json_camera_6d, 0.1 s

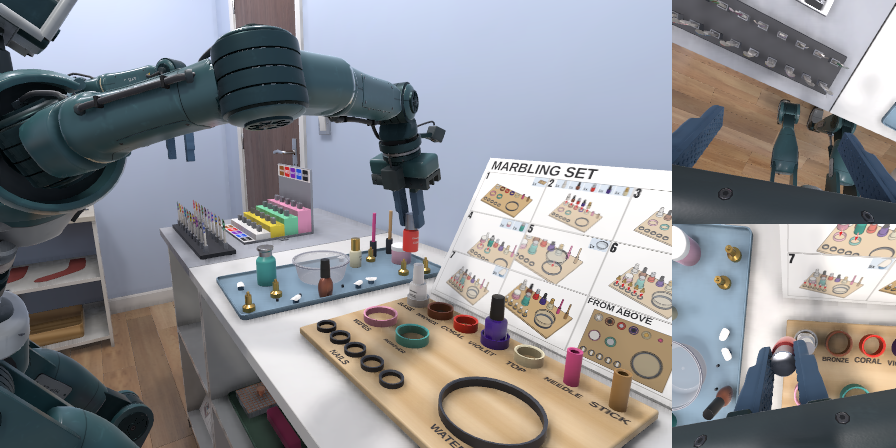R 137 -8 742, 21 88 43, 73 15 -67, 20. L -409 -180 1081, 2 97 23, 67 16 -72, 110. Base. Camera 335, -1 -97 -23
{"right": {"position": [0.137, -0.008, 0.742], "rotation": [0.649, -0.459, 0.606, 0.730, 0.151, -0.667], "gripper": 0.020}, "left": {"position": [-0.409, -0.180, 1.081], "rotation": [0.741, -0.168, 0.650, 0.672, 0.163, -0.723], "gripper": 0.110}, "base": [0.000, 0.000, 0.000]}

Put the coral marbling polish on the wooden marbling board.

{"right": {"position": [0.169, 0.007, 0.687], "rotation": [0.657, -0.461, 0.596, 0.719, 0.146, -0.680], "gripper": 0.001}, "left": {"position": [-0.409, -0.180, 1.081], "rotation": [0.741, -0.168, 0.651, 0.672, 0.164, -0.722], "gripper": 0.110}, "base": [0.000, 0.000, 0.000]}
